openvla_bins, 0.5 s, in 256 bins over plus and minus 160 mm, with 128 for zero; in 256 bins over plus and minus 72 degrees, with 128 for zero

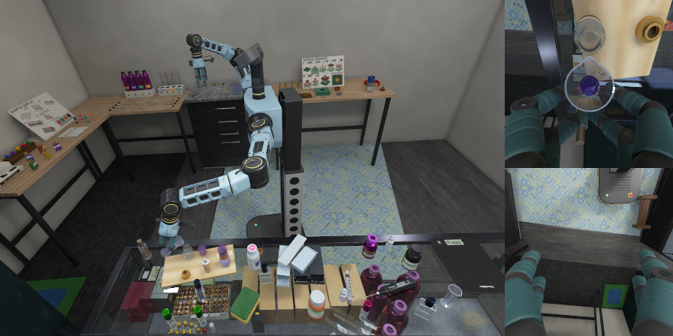R -296 -515 1505, 9 80 59, 9 58 -81, 112, tips 19 -66 131, 19 66 131, -19 66 131, -19 -66 131. L -322 287 980, -22 79 57, 1 59 -81, 33, tips 19 25 131, 19 -24 131, -19 -6 130, -19 6 130. Base. Camera 1786, -8 -80 -59

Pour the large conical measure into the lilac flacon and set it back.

128 128 128 128 128 128 255 128 128 128 128 128 128 128 128 128 128 128 128 131 132 131 127 115 145 40 128 125 127 128 133 126 128 134 124 128 123 125 128 128 128
